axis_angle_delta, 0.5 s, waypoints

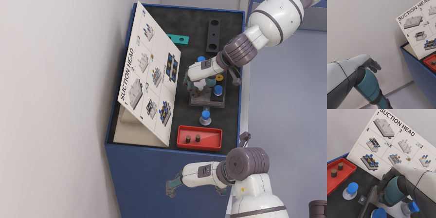R 692 -310 1015, 3 -1 -100, 100 -4 3, 8, tips 21 42 154, 34 70 155, 9 70 155. L 683 124 1140, 0 0 -100, -100 0 0, 119, tips 22 14 152, 30 -130 154, 6 -130 154. Base. Camera 709 729 2489, 6 -54 -84, -100 -8 -2

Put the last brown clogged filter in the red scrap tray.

right position: -0.2 0.9 2.5; gripper: 0.0; thumb: 0.1 0.8 -0.3; index: -0.1 -0.4 -0.2; middle: 0.0 -0.3 -0.2
left position: 0.0 0.0 0.0
base: 0.0 0.0 0.0
